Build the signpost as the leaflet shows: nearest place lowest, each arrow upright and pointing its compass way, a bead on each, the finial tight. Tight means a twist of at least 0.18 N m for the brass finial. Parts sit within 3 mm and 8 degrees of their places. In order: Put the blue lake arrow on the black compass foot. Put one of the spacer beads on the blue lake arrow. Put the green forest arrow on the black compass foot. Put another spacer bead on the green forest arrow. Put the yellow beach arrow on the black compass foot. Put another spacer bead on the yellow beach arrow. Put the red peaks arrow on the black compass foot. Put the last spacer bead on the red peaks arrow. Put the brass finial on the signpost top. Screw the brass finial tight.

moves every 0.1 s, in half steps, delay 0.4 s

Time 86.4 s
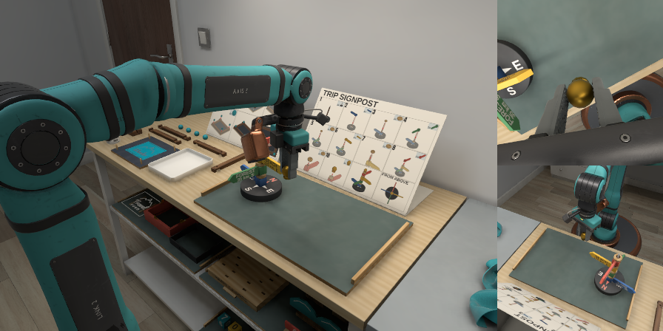C528 R520615458500600499549499413030

R448450599503466500500
R460466575501474501500
R474482547501482501500
hold
R495496506
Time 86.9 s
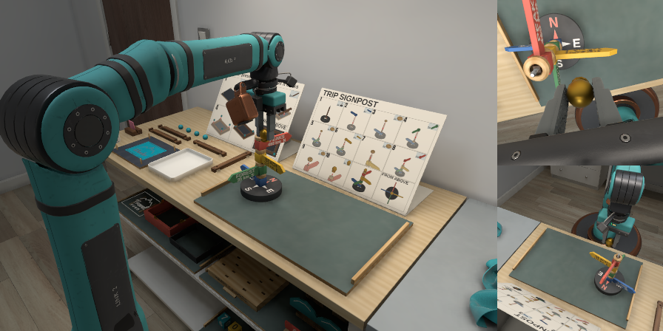C528 R507601484501600499572499431030

R499496499
hold
hold
hold
hold
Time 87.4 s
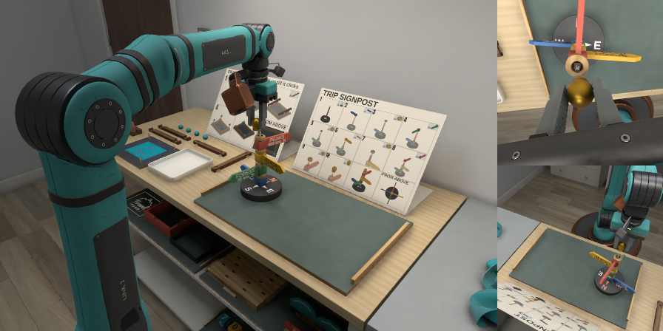C528 R503599491500600500577500437030

R501496496
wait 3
R506498505
R510498512
R513504515
R510506512
R506506505
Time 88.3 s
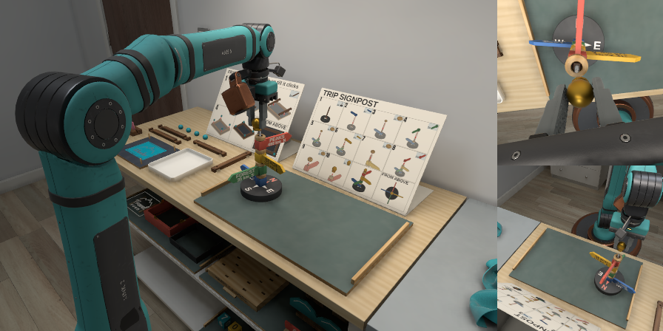C528 R504599491500600500577500437030

R501506501
R501508499
R500510497
hold
hold
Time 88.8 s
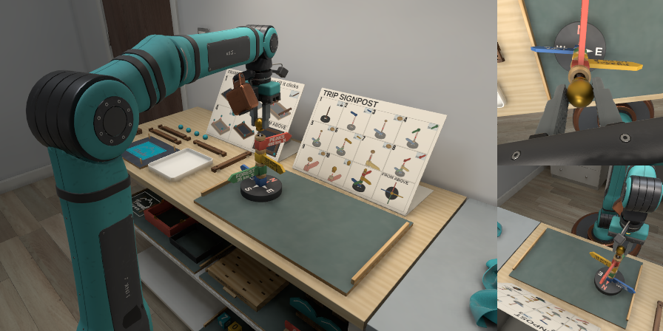C528 R506601494500600500577500437030

hold
R500502497
R500506497
R500508497
R500506497500508500500
R500502497500546500500
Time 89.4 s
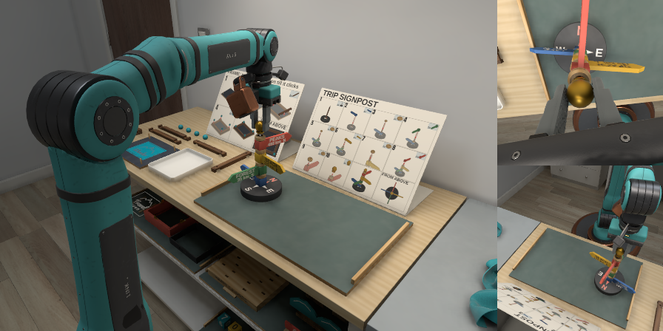C528 R506602494500600500577500437030

R500500497500588500500
R501500496500622500500
R500500494500632500500
R500500494500634500500
R500500494500634500500
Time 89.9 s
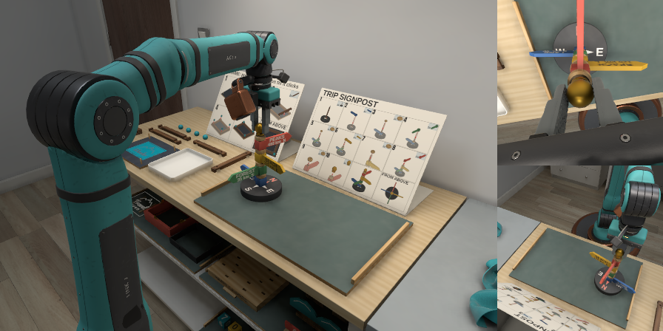C528 R506604494500600500561500421030

R500500494500636500500
R500500494500636500500
R500500494500636500500
R500500494500634500500
R498500496500634500500
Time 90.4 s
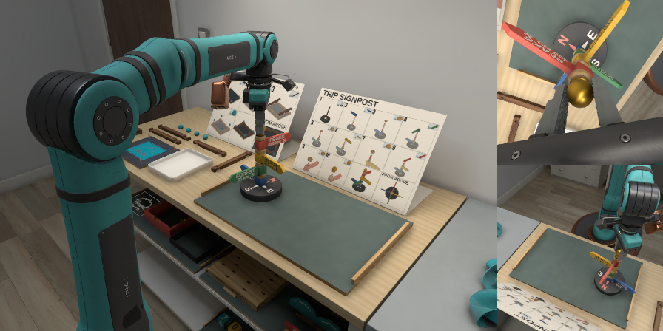C528 R506604493500600500466500406030

R498500496499634499500
R498500496499636499500
R498500496499636499500
R498500496501636499500
R498500496501634499500
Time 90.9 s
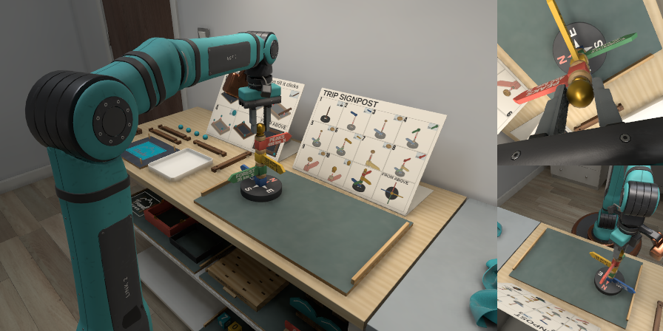C528 R506604493500600500402500479030

R498500496501634499500
R498500496499634499500
R498500496499636499500
R500498497499636499500
R500498497499636499500
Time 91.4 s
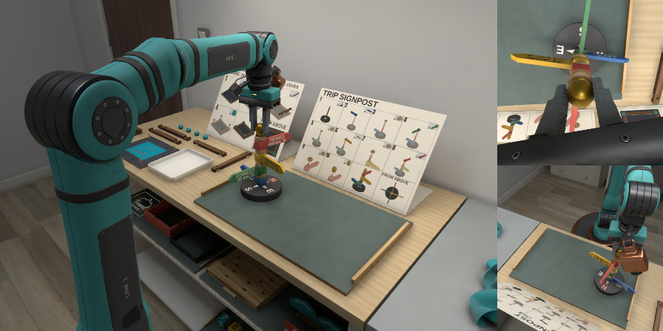C528 R505604493500600500424499565030

R500500497499634501500
R500500497499634501500
R500500497499634501500
R500500497497634500500
R500500497497634500500
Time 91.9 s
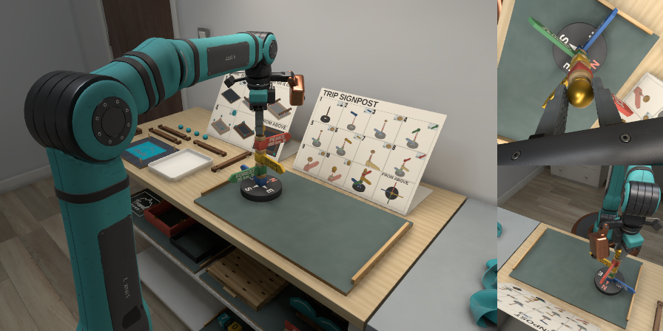C528 R505604493500600501526499596030

R500500497497634500500
R501498496500636500500
R501498496500614500500
R500498497500572500500
hold
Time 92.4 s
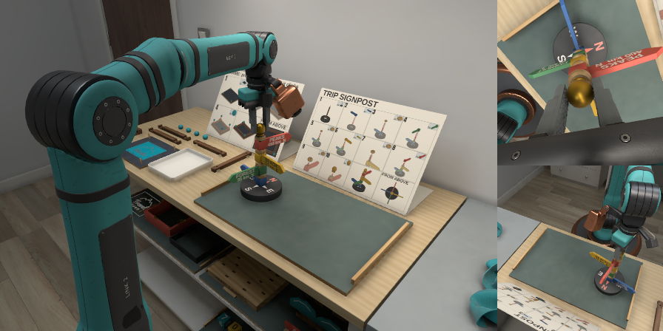C528 R506604494500600500596500529030

hold
hold
R500500497500500500511
hold
R500498497500496500500
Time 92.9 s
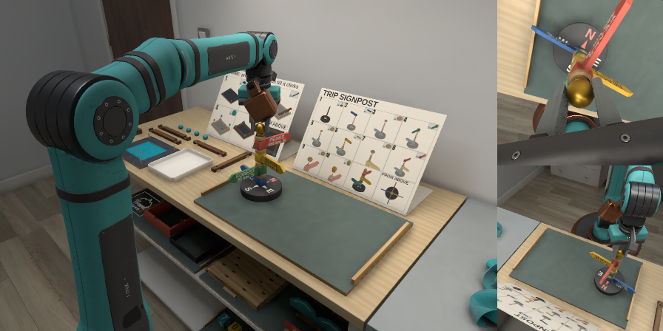C528 R506604494500600500597500477030

R498498496500460500500
R498496496500416500500
R498498496500382500500
R500496497500370500500
R500498497500368500500
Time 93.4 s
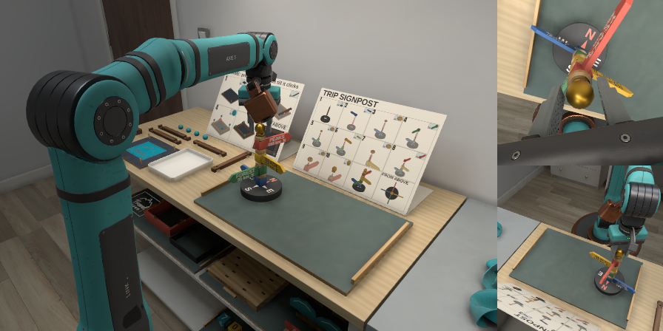C528 R506604494500600500598500482041

R500498497500366500500
R500498497500366500500
R500496497500366500500
R500496497500368500500
R498498496501368501500
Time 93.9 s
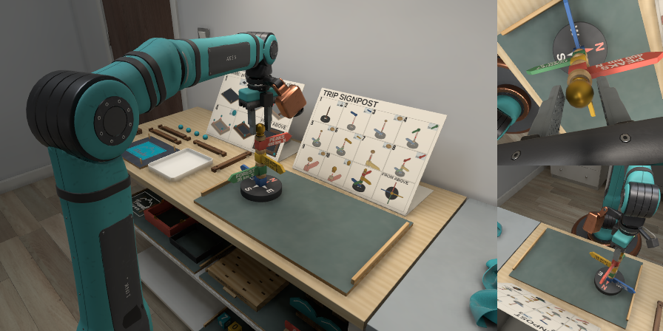C528 R506605494500600500572500569041

R498498496501368501500
R498498496501366501500
R500496497503366500500
R500496497503368500500
R500496497500368500500
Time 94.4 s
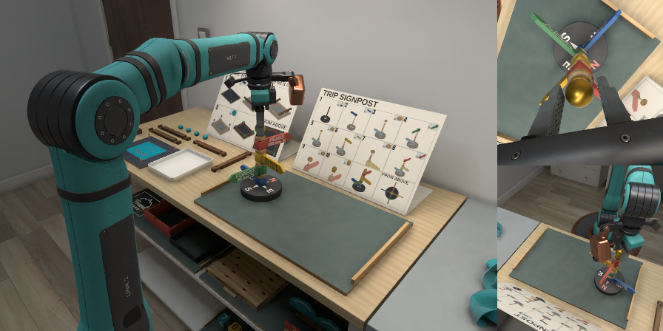C528 R506605493500600499490501599041

R500498497500368500500
R500498497500366500500
R500498497501368501500
R498496496501368501500
R500498497500368500500
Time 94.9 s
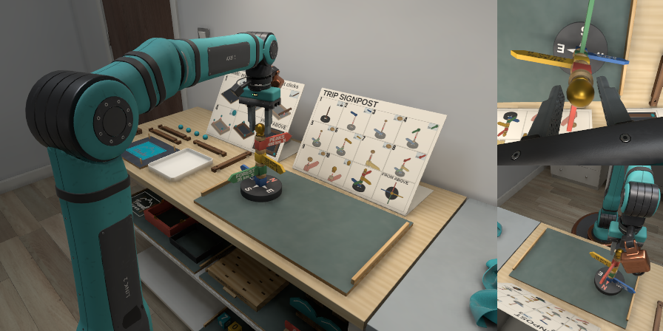C528 R506604493500600499406501535041

R500498497500366500500
R500498497500366500500
R500496497499368501500
R500496497499368501500
R499496499499368501500
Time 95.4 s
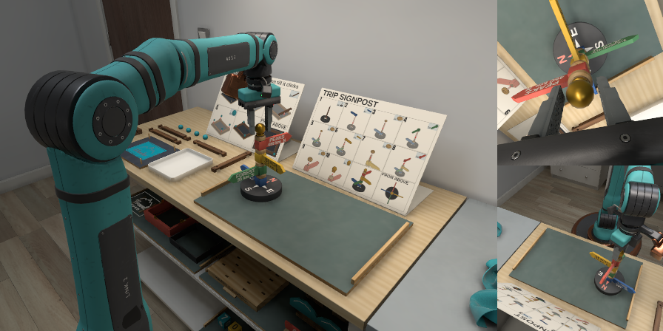C528 R506605493501600500420501440041

R499498499500368500500
R498498496500368500500
R498498496500366500500
R500498497500380500500
R500498497500414500500
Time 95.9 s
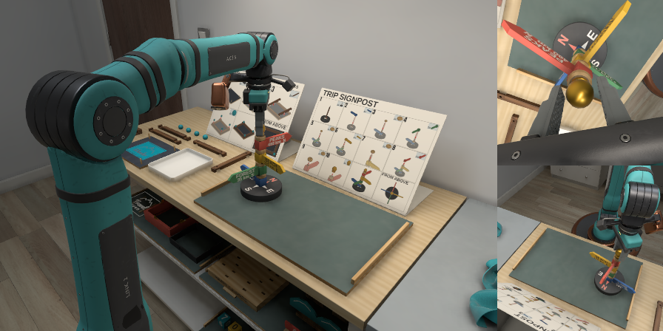C528 R506604493500600500508500400041

R500498497500452500477
hold
hold
R500496497
R500496497500518500500
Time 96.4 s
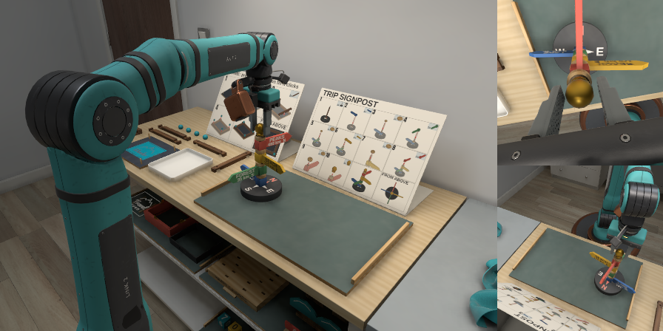C528 R506605493500600500576500435033

R500496497500560500500
R500496497500600500500
R500496497500626500500
R500496497499634499500
R500496497499636499500
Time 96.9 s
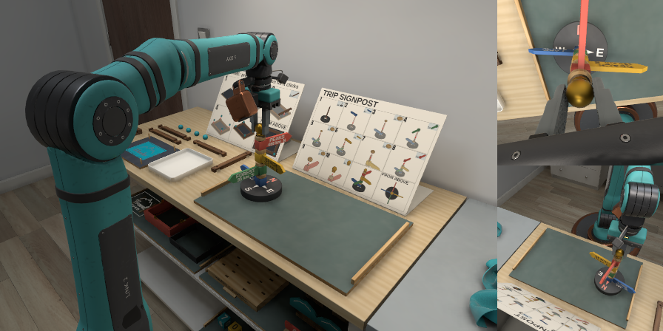C528 R506605493500600500570500429030

R500496497500636500500
R501496496500634500500
R501496496500634500500
R501496496501634499500
R501496496501634499500
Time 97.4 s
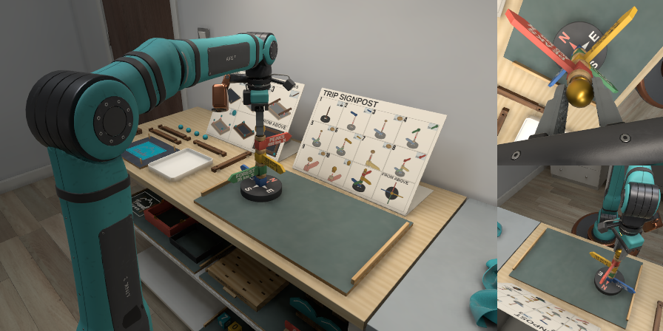C528 R505605493500600500479500402030

R500496494501634499500
R498496496500636500500
R498496496500636500500
R498496496500636500500
R498496496499634499500
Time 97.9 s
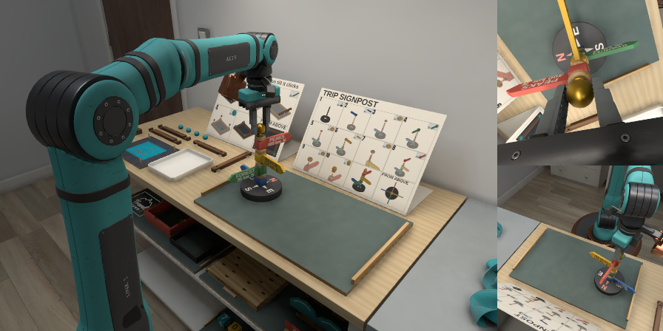C528 R506605493500600500406500466030

R498496496499634499500
R498496496499634499500
R498496496500634500500
R498496496499634499500
R498496496499634499500
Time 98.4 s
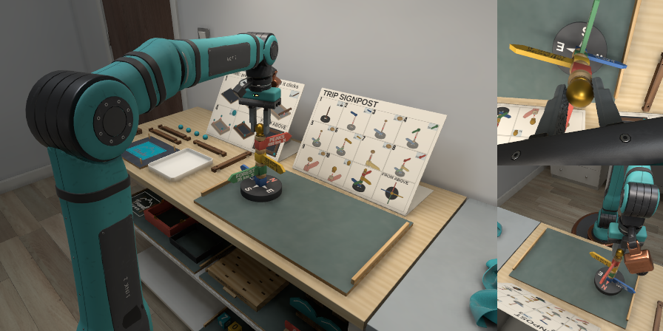C528 R506605493500600500416500554030

R498496496499636499500
R498496496499636499500
R498496496500636500500
R498496496500634500500
R498496496500634500500
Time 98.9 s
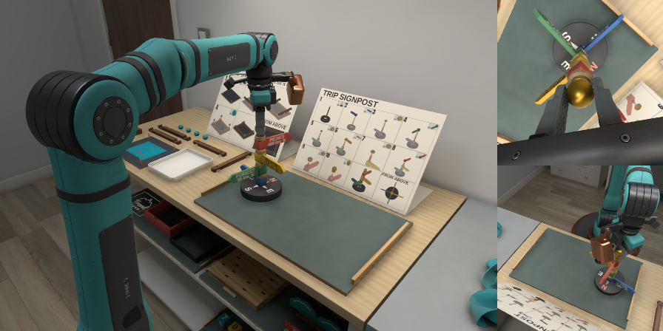C528 R506605493500600500512500599030

R498496496500634500500
R498496496500634500500
R498496496500632500500
R500496497500602500500
R500496497500558500500
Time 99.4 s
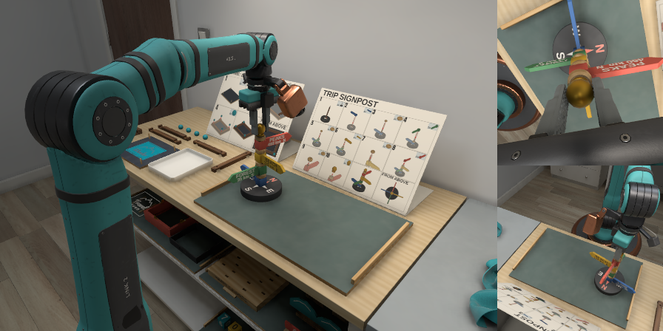C528 R506605493500600500591500542030

hold
hold
hold
R498496496500500500511
hold
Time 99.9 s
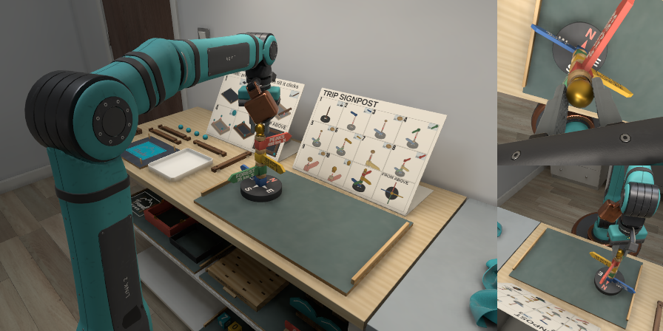C528 R506605493500600500597500477030

hold
hold
R500498497500488500500
R500498497500448500500
R500498497500404500500
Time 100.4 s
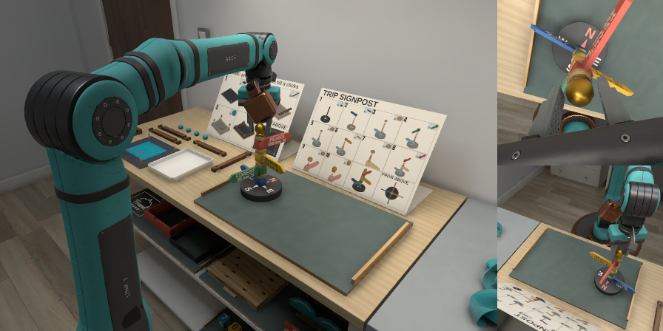C528 R506605493500600500597500477041

R500498497500376500500
R500498497500368500500
R500496497500368500500
R499496499500366500500
R499496499500366500500
R499498499500366500500
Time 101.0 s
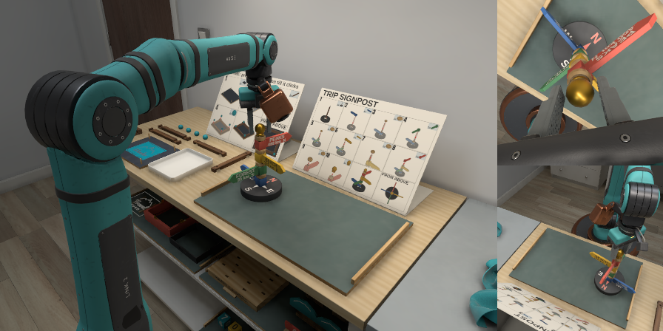C528 R506605493500600500595500532041

R500498497500368500500
R500498497501368501500
R498498496501368501500
R498498496501368501500
R500498497503368500500
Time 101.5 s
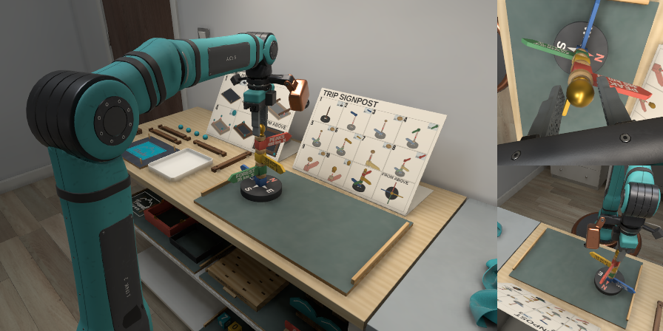C528 R506605493500600499524501597041

R500496497503366500500
R500496497501366501500
R500496497500366500500
R500498497500368500500
R500498497500368500500
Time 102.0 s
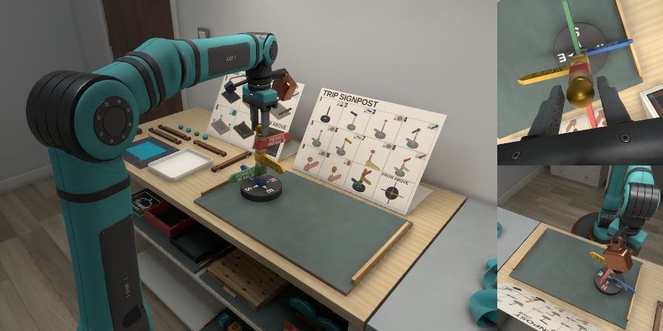C528 R506605493500600500431500572041

R500498497500368500500
R500496497500368500500
R500498497501368501500
R500496497499368501500
R500498497499366501500
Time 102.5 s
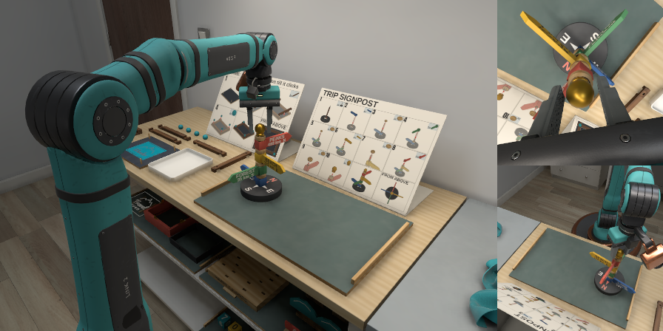C528 R506605493500600500402500480041

R499496499500366500500
R500498497500368500500
R500496497500368500500
R500498497500368500500
R499498499500368500500
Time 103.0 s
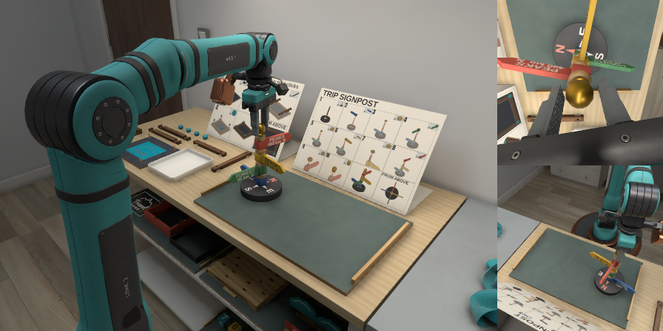C528 R506605493500600500465500406041

R498498496500390500500
R498496496499426499477
R500496497499462499500
hold
hold
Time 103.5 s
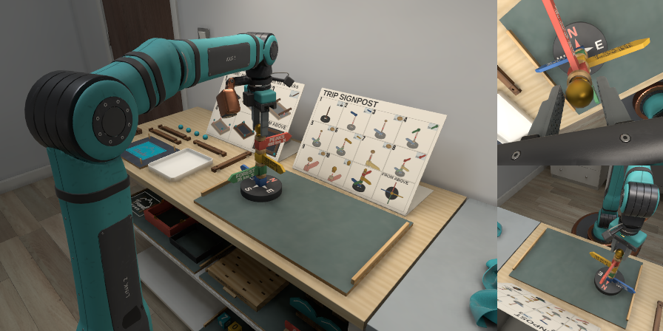C528 R506605493500600501560501420041

hold
R500498497500530500500
R500498497500574500500
R500498497500614500500
R500498497500632500500
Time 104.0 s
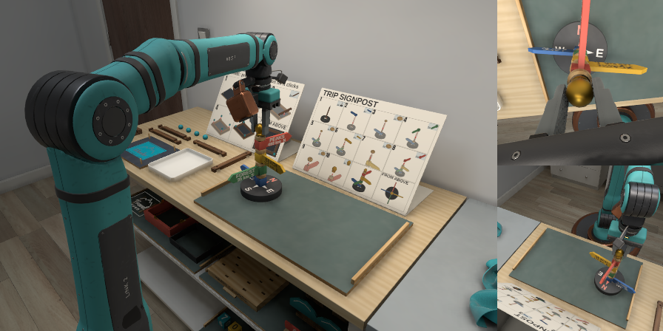C528 R505605493500600500578500437030

R500498497500636500500
R500498497500636500500
R501498496500636500500
R501498496500636500500
R501498496500636500500
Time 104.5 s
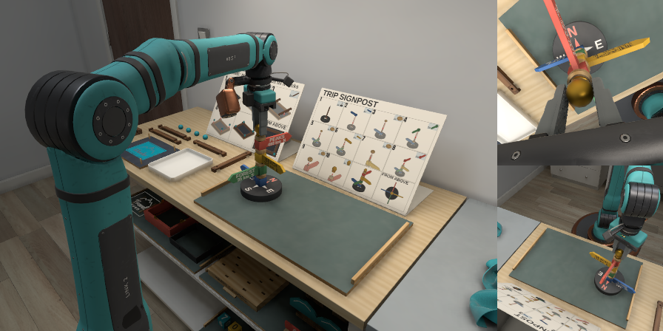C528 R505605493500600500525500403030

R501498496500636500500
R501498496500638500500
R501498496500638500500
R500498494499638499500
R500498494499636499500
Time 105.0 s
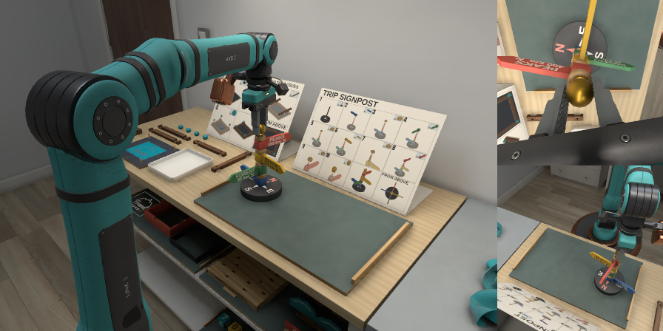C528 R505605494500600500431500428030

R500498494499636499500
R500498494500636500500
R500498494499638499500
R498498496499638499500
R498498496499636499500
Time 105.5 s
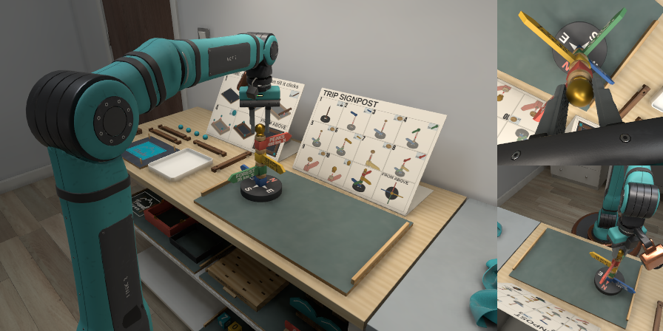C528 R506605494500600500402500521030

R498498496499636499500
R498498496499636499500
R498498496499638499500
R498498496499636499500
R498498496499636499500
